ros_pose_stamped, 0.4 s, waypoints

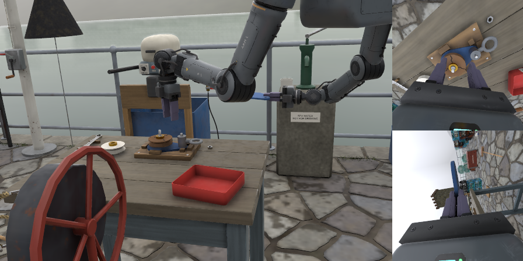R 566 -238 106, 80 60 0, 0 0 -100, 8. L 528 306 136, 0 0 -100, -100 8 0, 50. Base. Camera -642 1015 507, 78 -55 -30, -59 -81 -6
right_pose: {position: {x: 0.5664, y: -0.2383, z: 0.1062}, orientation: {x: -0.632, y: 0.316, z: -0.316, w: 0.633}}
right_gripper: {position: 0.0079}
left_pose: {position: {x: 0.5282, y: 0.3059, z: 0.1363}, orientation: {x: 0.679, y: -0.734, z: 0.000, w: 0.003}}
left_gripper: {position: 0.0503}
base: {forward: 0.0000, left: 0.0000, turn_left: 0.000}

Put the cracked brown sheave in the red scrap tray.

right_pose: {position: {x: 0.5669, y: -0.2385, z: 0.1073}, orientation: {x: -0.631, y: 0.319, z: -0.315, w: 0.633}}
right_gripper: {position: 0.0000}
left_pose: {position: {x: 0.5390, y: 0.3521, z: 0.1271}, orientation: {x: 0.762, y: -0.648, z: 0.001, w: -0.001}}
base: {forward: -0.0001, left: 0.0001, turn_left: 0.000}
